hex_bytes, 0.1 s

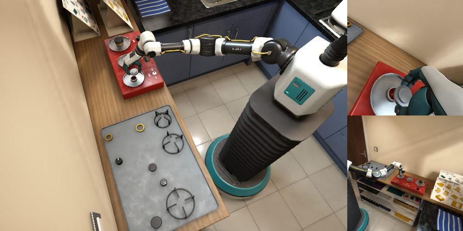R -235 935 815, 0 100 -1, -98 0 -19, 41, tips 15 18 124, 24 74 125, 6 74 125, -10 43 56, -22 42 51. Base. Camera 1975, 0 87 49, 100 0 0

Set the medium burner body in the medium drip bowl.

8108077FF800800800B9A800800800800800800800800800800800800800800800805804802
